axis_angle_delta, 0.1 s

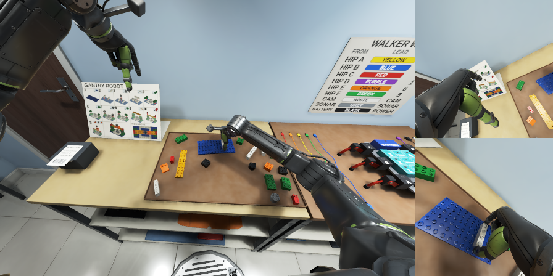R 605 -153 30, -1 3 -100, 100 -4 -1, 39, tips 13 8 124, 14 80 125, 6 45 63, -10 43 56, -22 42 50. L 577 169 385, 0 0 -100, -100 0 0, 72, tips 15 12 123, 15 -105 124, 6 -44 74, -10 -40 66, -21 -39 60. Base. Camera 103 -9 548, 73 -9 -68, -12 -99 0

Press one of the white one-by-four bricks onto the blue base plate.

right position: -0.1 -0.1 -0.7; rotation: -0.36 0.93 0.10 0.4; gripper: 2.4; thumb: 0.2 3.4 -0.6; index: 0.4 -3.0 -0.7; middle: 0.0 0.0 0.0; ring: 0.0 0.0 0.0; little: 0.1 0.0 0.0
left position: 0.1 0.0 -0.1; rotation: -0.24 0.97 -0.02 0.1; gripper: 7.2; thumb: 0.0 0.0 0.0; index: 0.0 0.0 0.0; middle: 0.0 0.0 0.0; ring: 0.0 0.0 0.0; little: 0.0 0.0 0.0
base: 0.0 0.0 0.0
